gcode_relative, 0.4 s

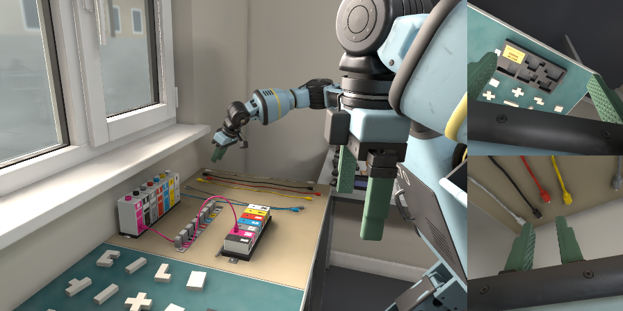R 610 -522 100, 41 -23 -89, 48 88 0, 26. L 330 349 341, 1 0 -100, 0 100 0, 110. Base. Camera 453 742 526, 7 -95 -31, -100 -8 1

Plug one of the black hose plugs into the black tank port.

T1 G91 G1 X35.8 Y-44.0 Z-44.2 A-1.2 B-1.8 C11.4 S26.3
